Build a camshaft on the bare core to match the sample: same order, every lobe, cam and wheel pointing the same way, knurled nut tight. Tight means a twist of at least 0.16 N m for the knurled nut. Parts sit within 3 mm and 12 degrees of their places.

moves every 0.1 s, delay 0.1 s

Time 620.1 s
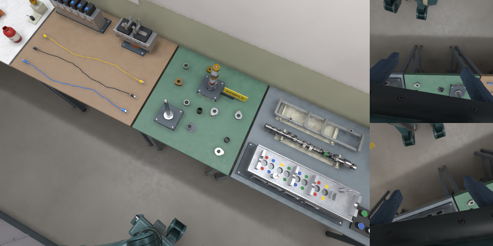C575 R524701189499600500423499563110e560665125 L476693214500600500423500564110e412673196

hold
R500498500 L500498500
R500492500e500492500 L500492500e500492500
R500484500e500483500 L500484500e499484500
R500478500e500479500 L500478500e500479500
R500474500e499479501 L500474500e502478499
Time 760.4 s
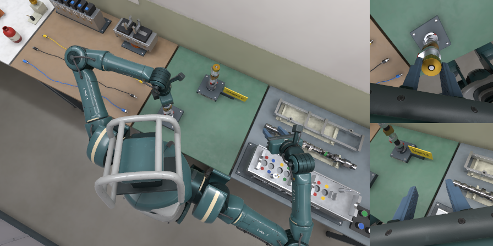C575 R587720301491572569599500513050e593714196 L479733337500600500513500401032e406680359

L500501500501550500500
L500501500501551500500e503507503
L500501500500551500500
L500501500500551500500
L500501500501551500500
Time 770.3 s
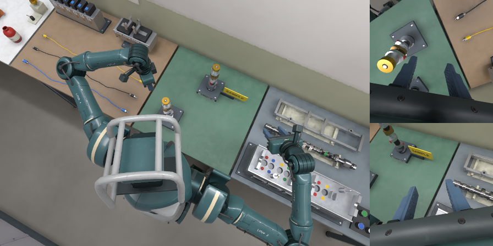C575 R587720301491572569599500513050e593714196 L462724354500600500465500594051e390695357

hold
hold
L500500499
hold
hold
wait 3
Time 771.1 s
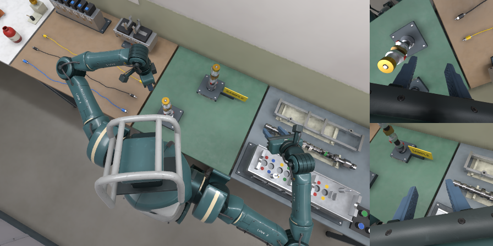C575 R587720301491572569599500513050e593714196 L462724354500600500465500594051e390695357

hold
hold
hold
hold
hold
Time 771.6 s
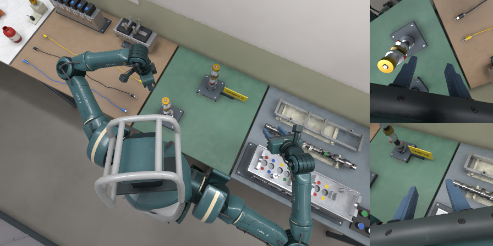C575 R587720301491572569599500513050e593714196 L462724354500600500465500594051e390695357

done
